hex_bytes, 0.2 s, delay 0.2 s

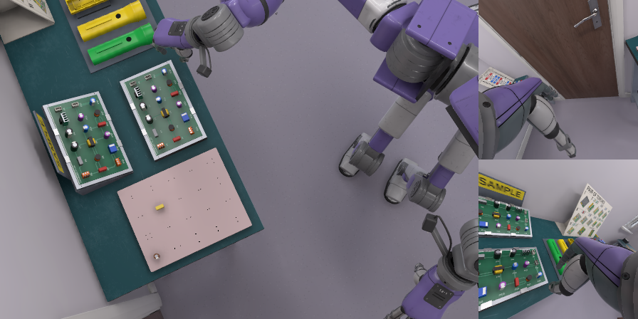R -130 1148 485, -4 100 1, -93 -5 36, 18, tips 15 24 125, 15 70 125, 6 44 73, -10 40 66. L 326 1028 -41, 1 100 0, 53 -1 85, 96, tips 15 12 123, 21 -106 124, 4 -106 125, -13 -107 122. Base. Camera 2048, 2 98 21, 100 -2 0

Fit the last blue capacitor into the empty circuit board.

7CC7C37BA800800800D0A800800800800800800800800800800800800800800800800800800000800800800800800800800800800800800800800800800
